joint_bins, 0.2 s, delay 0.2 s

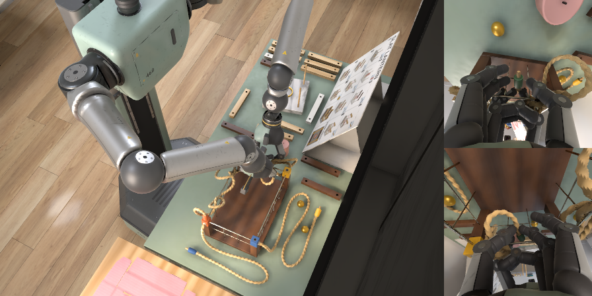R joints 99 25 -117 99 -46 16 -23, 505 -10 93, -9 37 -92, -98 -18 3, 3, tips 0 -12 146, 23 30 147, 0 8 146, -23 -21 97. L joints 100 30 -119 112 -43 -2 5, 493 27 89, 10 -36 -93, 96 28 0, 27, tips 0 23 144, 23 -24 146, 0 -21 147, -23 22 98. Torso joints 720. Base. Camera 905 -639 1442, -35 39 -85, 81 59 -6

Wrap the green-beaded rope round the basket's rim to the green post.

128 128 128 128 128 128 128 0 128 128 128 128 128 128 128 128 128 128 128 128 128 128 128 128 128 128 128 21 128 128 128 128 128 128 128 132 127 128 128 128 128 128 128 128
